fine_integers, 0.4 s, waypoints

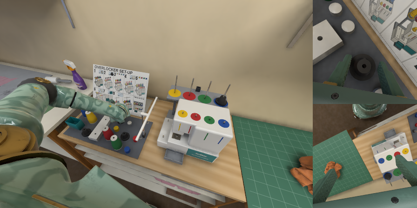R 323 -129 644, 0 0 -100, 0 100 0, 110. L 432 485 43, 31 48 -82, 83 -56 -1, 50. Base. Head 30 45. Camera 127 41 646, 62 35 -70, 50 -87 0
32316,-12899,64381,-24,31380,-5,11000,43245,48547,4307,-24266,-12843,-7592,4999,0,0,0,5187,7786

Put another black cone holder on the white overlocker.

32316,-12896,64378,-24,31380,-5,11000,43200,48524,4234,-24333,-12904,-7614,999,2,-6,-1,5182,7785
